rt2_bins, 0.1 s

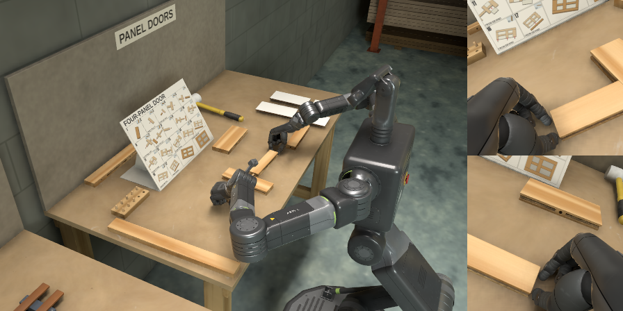R 446 -261 15, 2 31 -95, 100 -7 0, 4, tips 15 33 124, 15 61 126, 6 43 74, -10 40 66, -21 39 60. L 474 132 17, -2 -31 -95, -100 7 0, 4, tips 15 -33 125, 16 -60 125, 6 -44 74, -10 -40 66, -22 -39 59. Base. Camera -106 1271 1100, 36 -74 -57, -89 -45 1

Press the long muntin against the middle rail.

0 128 132 128 128 128 128 246 128 128 128 128 128 128 128 128 128 128 128 128 128 128 128 128 125 128 128 128 128 246 128 128 128 128 128 128 128 128 128 128 128 128 128 128 128 128 128 128
